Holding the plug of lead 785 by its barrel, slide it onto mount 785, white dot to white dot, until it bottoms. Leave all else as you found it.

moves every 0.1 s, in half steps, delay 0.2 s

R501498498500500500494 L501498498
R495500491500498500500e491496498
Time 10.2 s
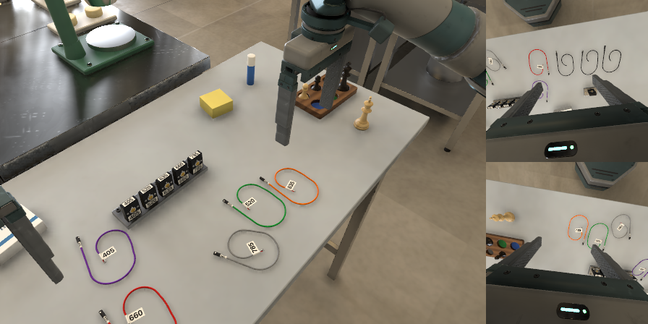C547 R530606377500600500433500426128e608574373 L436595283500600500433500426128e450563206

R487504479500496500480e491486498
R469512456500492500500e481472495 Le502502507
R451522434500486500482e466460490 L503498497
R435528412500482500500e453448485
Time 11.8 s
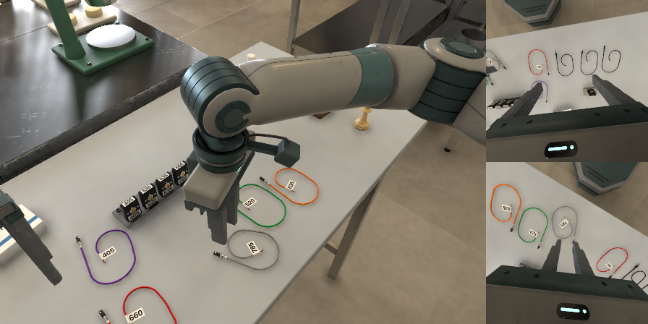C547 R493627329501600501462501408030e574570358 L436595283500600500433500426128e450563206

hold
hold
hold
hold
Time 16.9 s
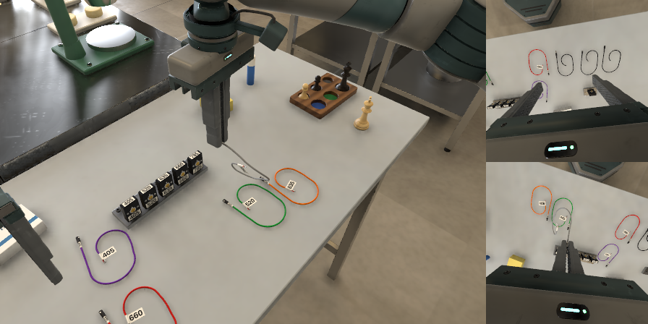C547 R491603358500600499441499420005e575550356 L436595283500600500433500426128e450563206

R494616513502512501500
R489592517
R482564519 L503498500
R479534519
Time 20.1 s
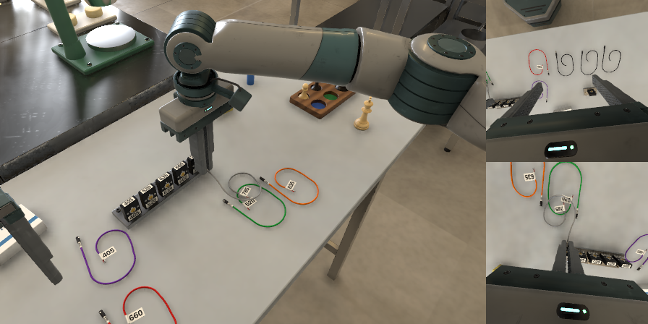C547 R483630369500600500433500425005e567566353 L436595283500600500433500426128e450563206

R496498505
hold
hold
hold
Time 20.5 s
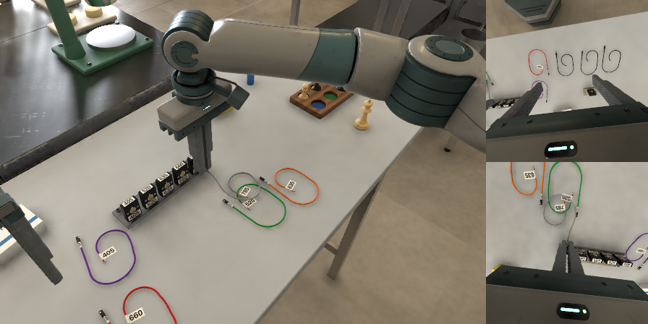C547 R482630369500600500433500426005e566566352 L436595283500600500433500426128e450563206

R502498501
R503498500502500501511
hold
hold
hold
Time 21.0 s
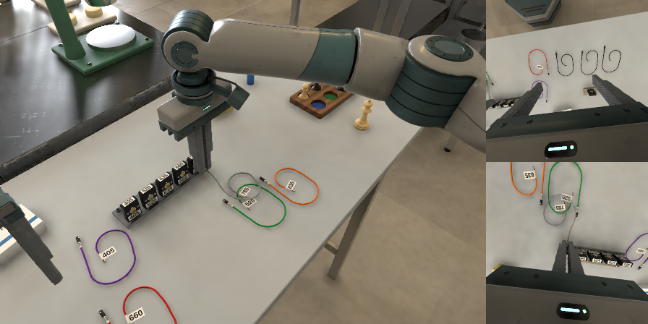C547 R482630369500600500433500426016e566566352 L436595283500600500433500426128e450563206

hold
R504492498
R505482497499500502507
R509464492
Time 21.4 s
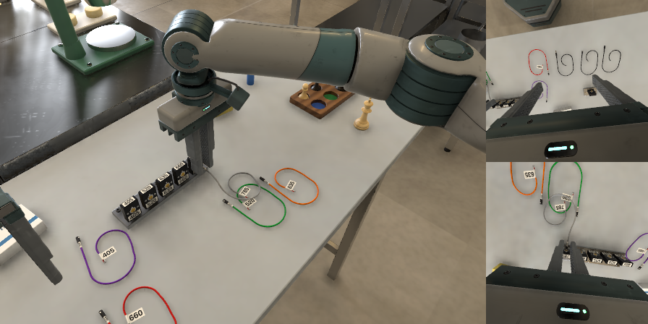C547 R482630369500600501433500426016e566566352 L436595283500600500433500426128e450563206

R516446487500500500519e506472502
R524426481e513458506
R530416476500500500508e518452510
R528424476
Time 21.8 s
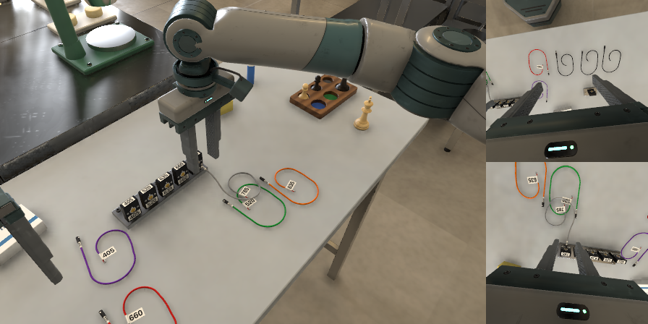C547 R483624368500600500433500425042e567564353 L436595283500600500433500426128e450563206

R524444481
R515468489
R508484494
hold
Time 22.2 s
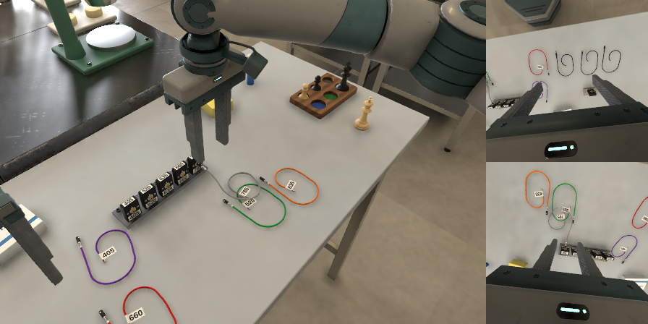C547 R487612365499600501433500426050e572556355 L436595283500600500433500426128e450563206

hold
hold
hold
hold
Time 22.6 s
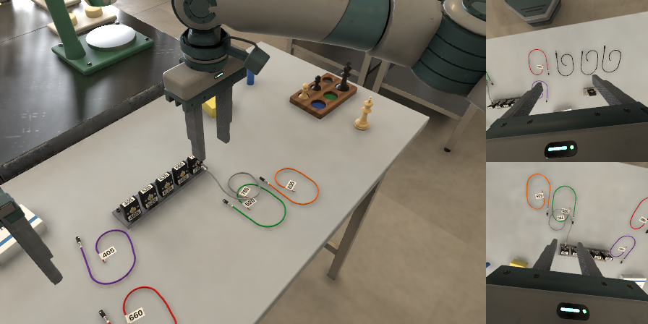C547 R487611364500600500433500425050e572555356 L436595283500600500433500426128e450563206

hold
hold
hold
hold
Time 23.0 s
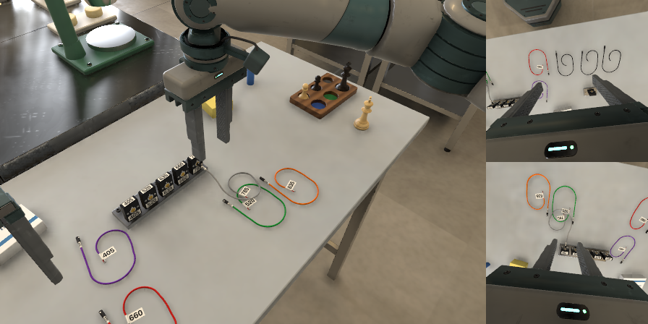C547 R487611364500600500433500425050e572555356 L436595283500600500433500426128e450563206

hold
